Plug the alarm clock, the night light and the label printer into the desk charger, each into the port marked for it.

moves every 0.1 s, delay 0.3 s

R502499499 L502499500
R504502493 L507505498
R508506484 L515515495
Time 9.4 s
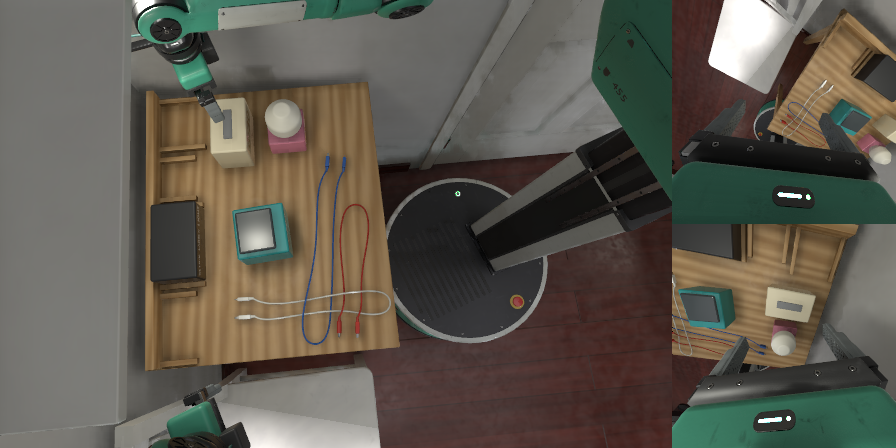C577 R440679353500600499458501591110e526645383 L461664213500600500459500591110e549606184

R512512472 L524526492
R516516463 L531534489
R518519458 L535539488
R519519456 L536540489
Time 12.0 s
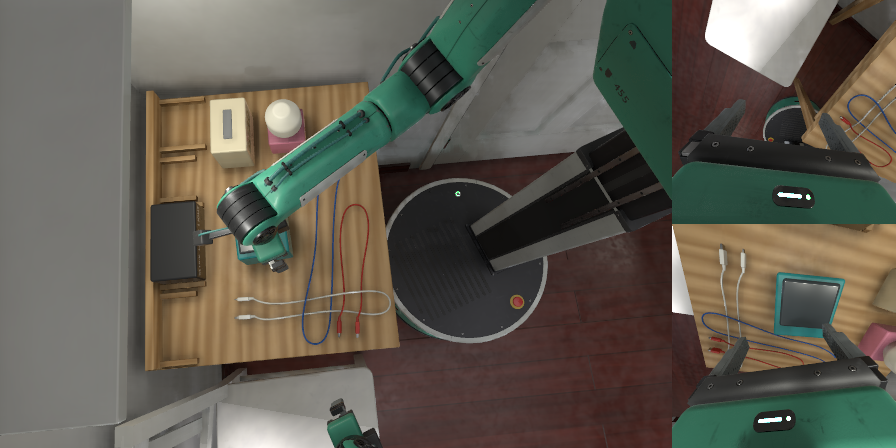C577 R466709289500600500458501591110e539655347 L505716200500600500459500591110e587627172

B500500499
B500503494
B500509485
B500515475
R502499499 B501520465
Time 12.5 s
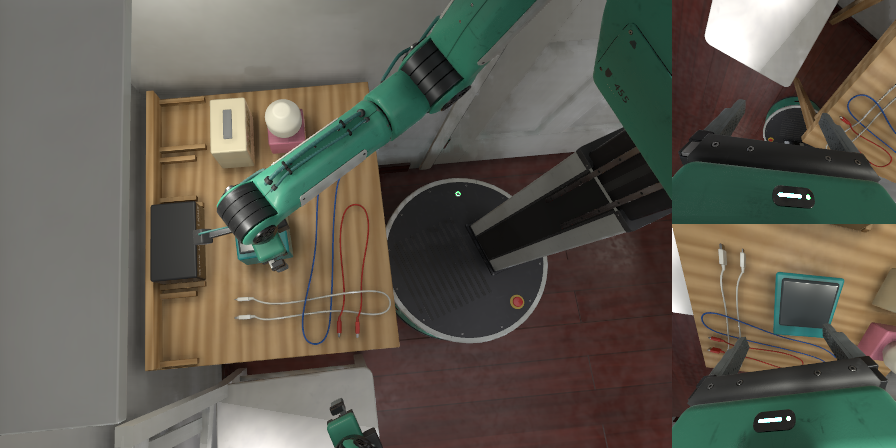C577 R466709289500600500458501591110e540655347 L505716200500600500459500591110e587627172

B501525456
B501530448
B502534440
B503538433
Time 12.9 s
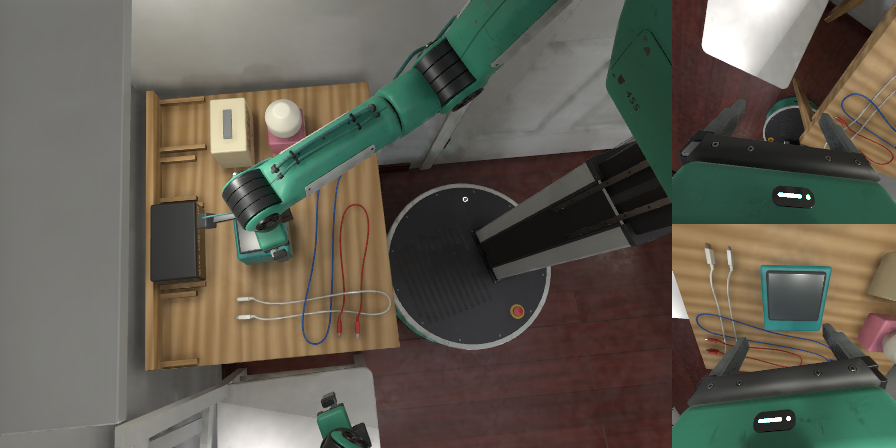C577 R468709295500600499466501594110e545655347 L499716203500600500467500594110e580627169

B503542427
B503544423
B503545420
B503546419
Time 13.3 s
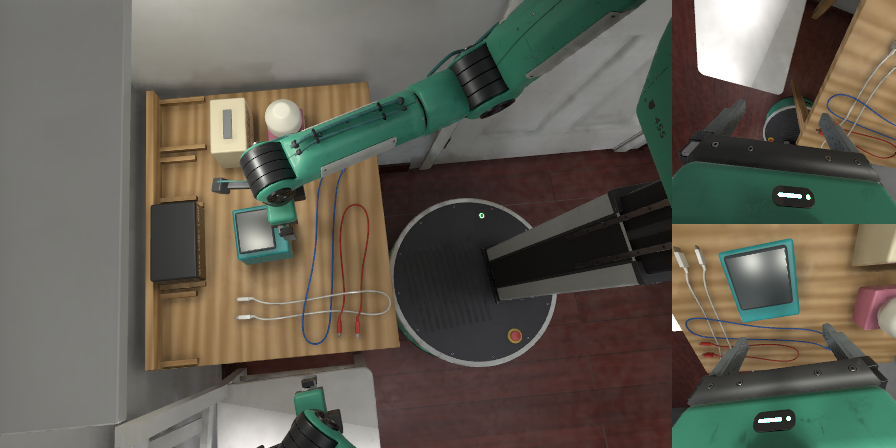C577 R474709306500600499484501599110e558655344 L488716210500600500485500599110e562627162

B503547418
B503546419
B503545422
B503543425
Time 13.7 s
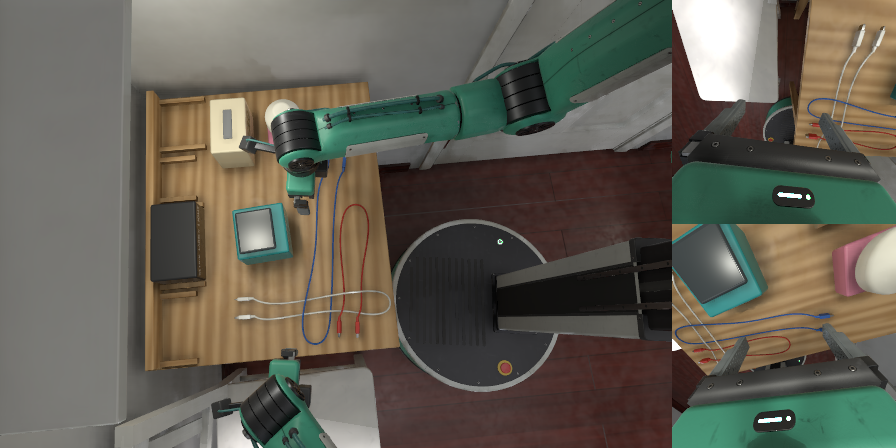C577 R484709319500600499508501600110e575655336 L475716223500600500509500600110e536627159

B503540429
B502536436
B502532443
B501528451
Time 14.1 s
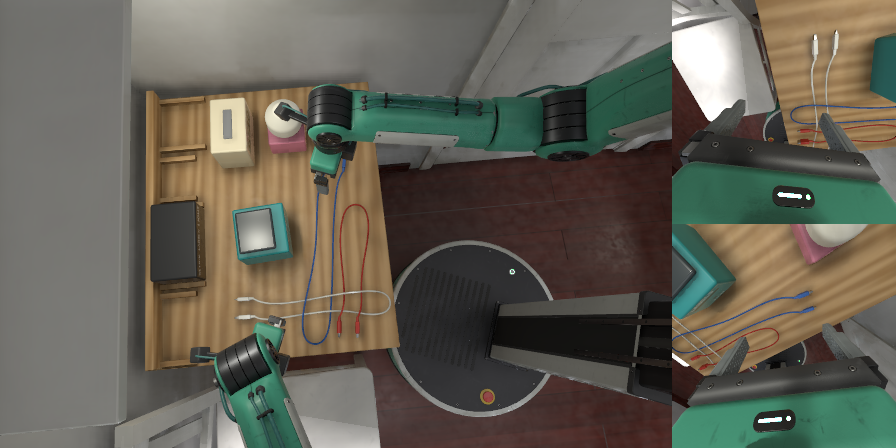C577 R497709329500600499531501595110e589655324 L466716237500600500531500595110e511627161

B501523459
B501518469
B500512479
B500506489
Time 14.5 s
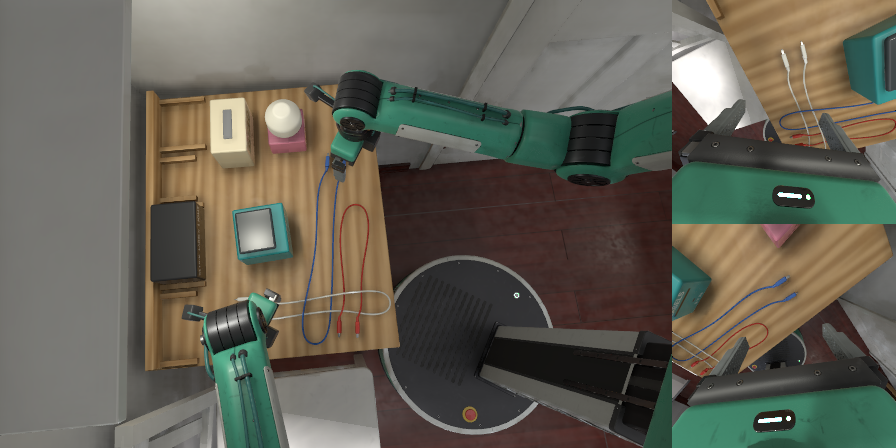C577 R507709334500600499546501589110e598655314 L462716249500600500546500589110e492627167

hold
hold
hold
hold
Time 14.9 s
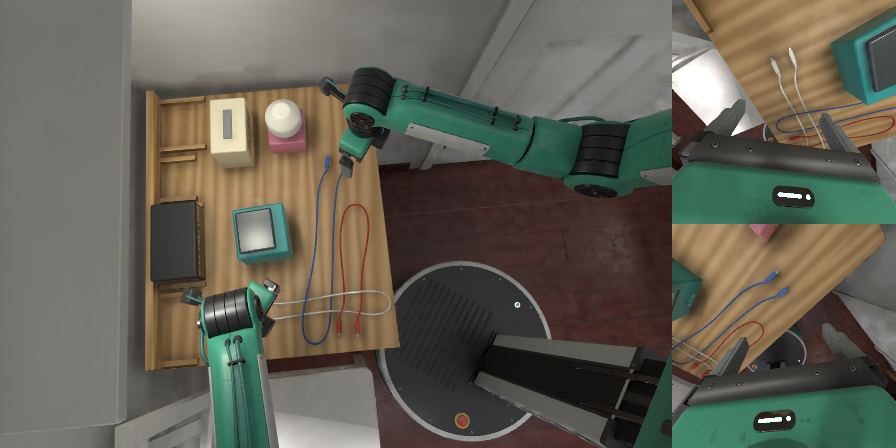C577 R511709336500600499550501586110e601655310 L461716253500600500551500586110e485627170

L501499499
hold
hold
hold
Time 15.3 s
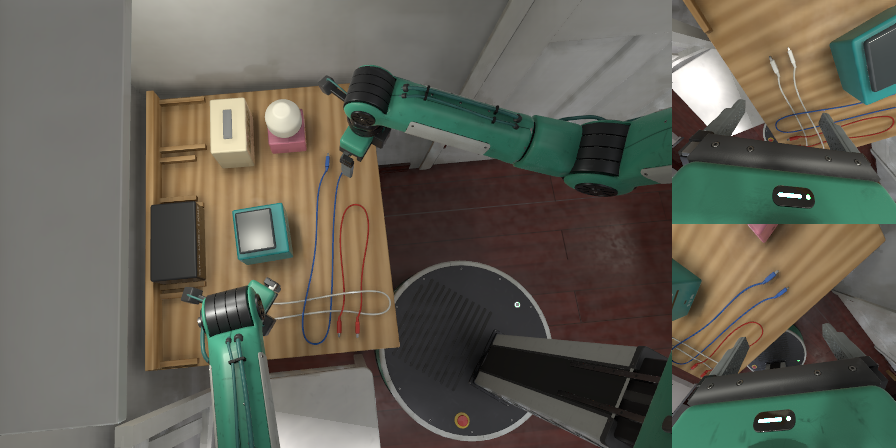C577 R511709336500600499550501586110e601655310 L461716253500600500551500586110e485627170

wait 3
Re498503501 Le499503501
L501498500
Re498506501 Le498504500
R501498500e498507501 Le497505499
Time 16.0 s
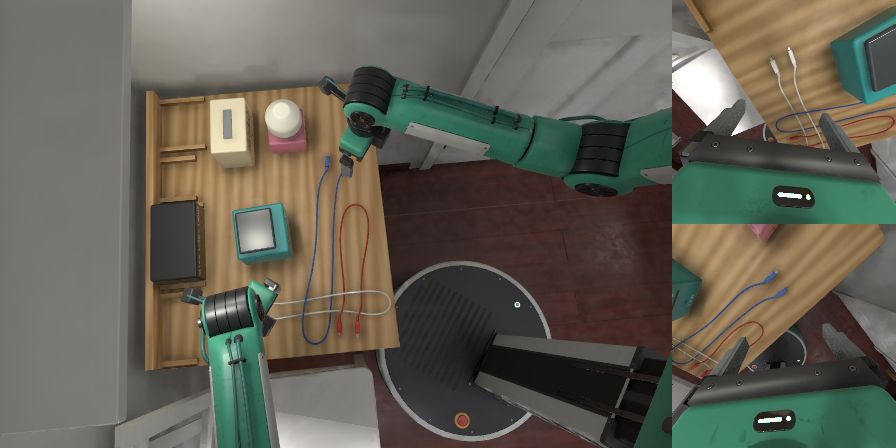C577 R511709336500600499550501586110e601655310 L461716253500600500551500586110e485627170

Re498509502 Le497507499
Re497509502 Le497507499
Re497510502 Le497507499
Re497511502 Le497508499
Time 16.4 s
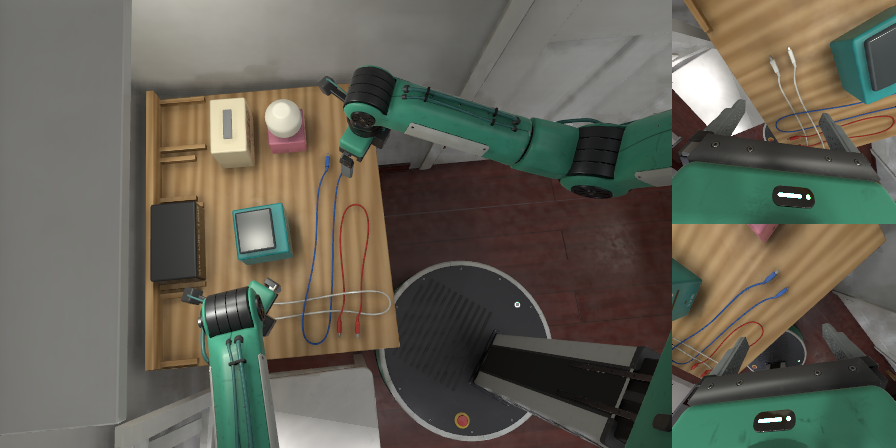C577 R511709336500600499550501586110e601658310 L461716253500600500551500586110e485629169

Re497512502 Le497509498
Re496513502 Le497510498
Re496514502 Le496510498
R501498500e496514502 Le496511498
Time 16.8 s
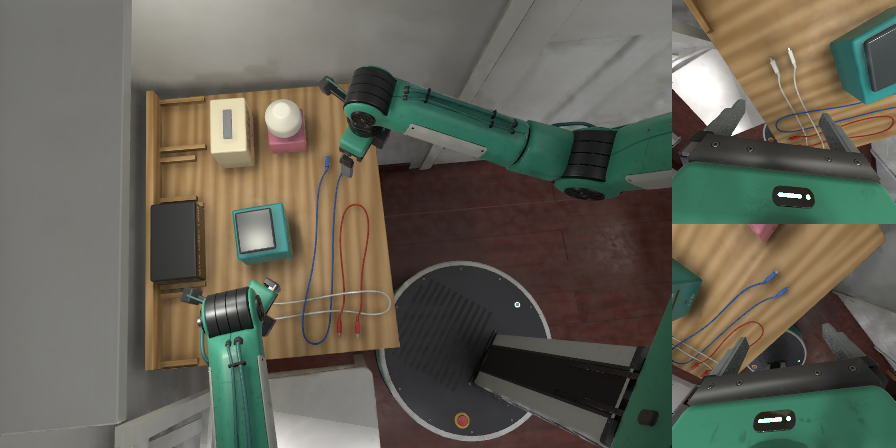C577 R511709336500600499550501586110e601662310 L461715253500600500551500586110e483631168

Re495515503 Le496512498
Re495516503 L501498500e496512498
Re494517503 Le495513498
Re494518503 Le495513498
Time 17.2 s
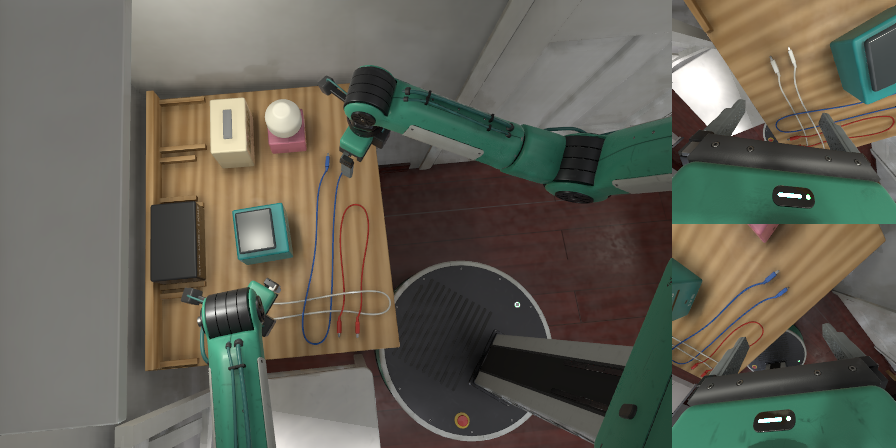C577 R511709336500600499550501586110e600668311 L461716253500600500551500586110e482636166

Re493518503 Le495514498
Re493518503 Le495514499
Re493518503 Le495514499
Re492518504 Le495514499
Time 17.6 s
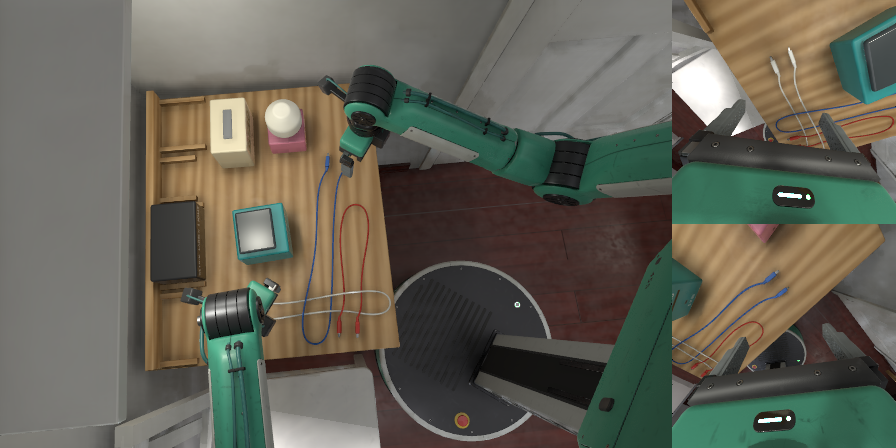C577 R511709336500600499550501586110e599676312 L461715253500600500551500586110e480641164

R500499500e495516514 Le495515499
Re500513529 Le496515499
R500499500e504507546 Le495514500
R501499500e506500558 Le495514500
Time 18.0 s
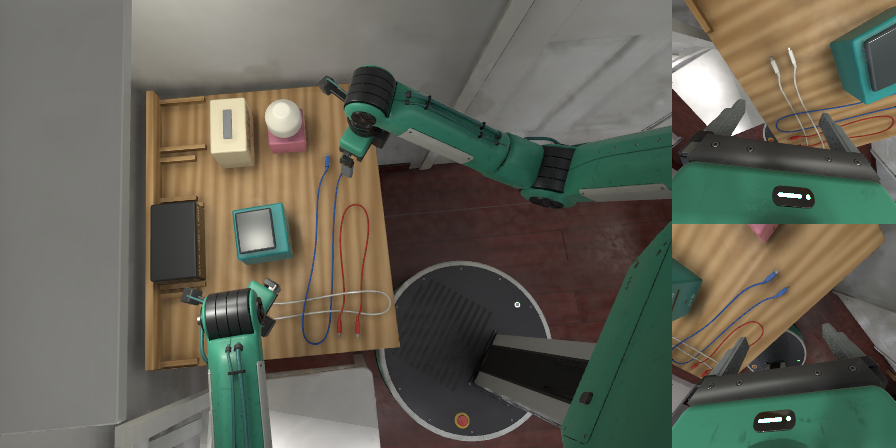C577 R511709336500600499550501586110e597684313 L461715253500600500551500586110e478647163

Re504498553 Le496514500
R503500500e500501538 Le496514500
Re497503529 Le495514501
Re496502529 Le495514501
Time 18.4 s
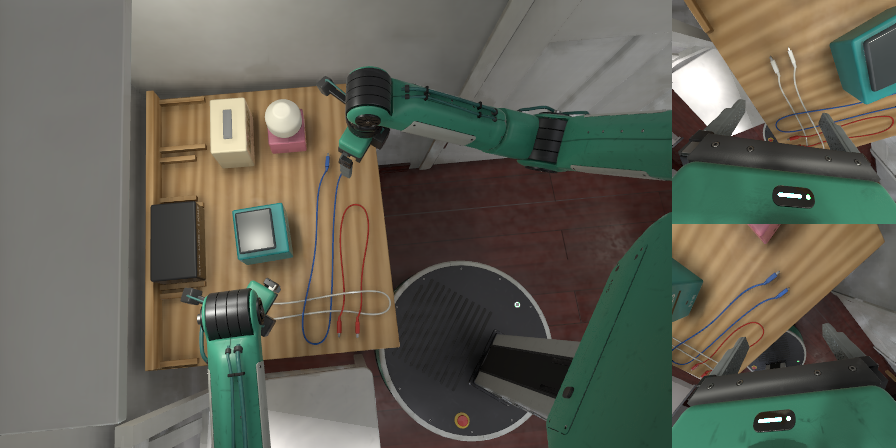C577 R511709336500600500550500586110e598687330 L461715253500600500551500586110e477653162

Re495501528 Le496515501
Re494501525 Le496515501
Re494501522 L502499500e496514501
Re494501520 Le496513502
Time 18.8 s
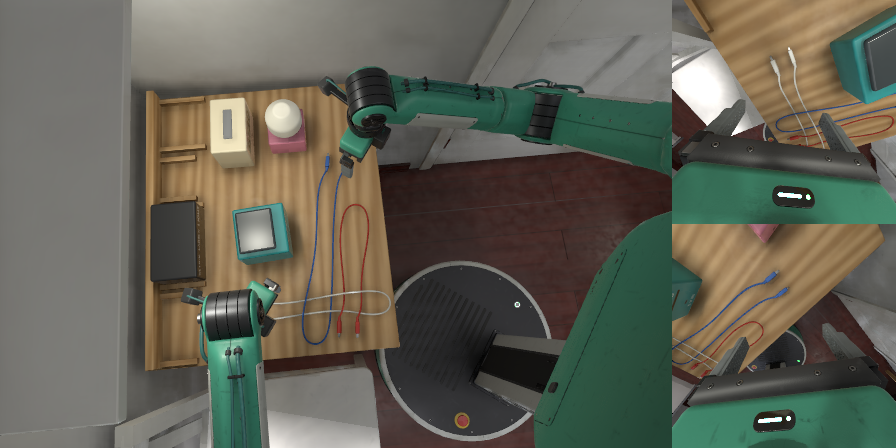C577 R511709336500600500550500586110e598688345 L461715253500600500551500586110e475659161

Re494501519 Le496513502
Re494501518 Le496513502
Re494502516 Le496513502
R501500499e493502515 Le496513502
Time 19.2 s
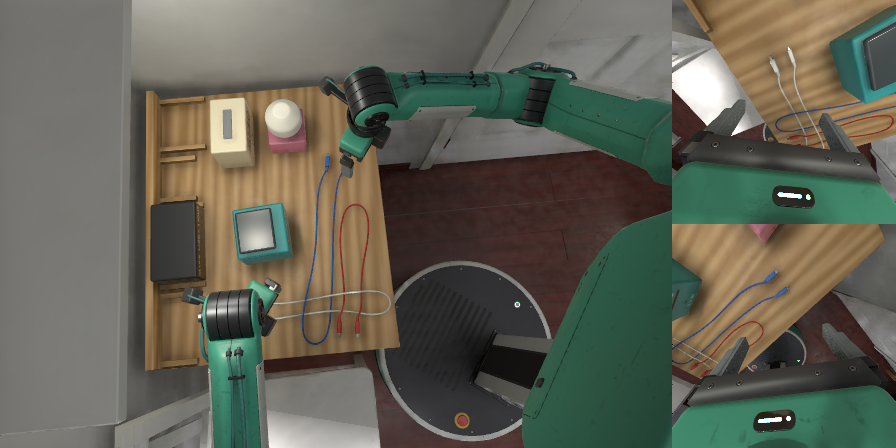C577 R511709336500600500550500586110e596689355 L461715253500600500551500586110e473665161

Re493501515 Le496514503
Re493501514 Le496514503
Re493502513 Le496514503
Re493502512 Le496514503
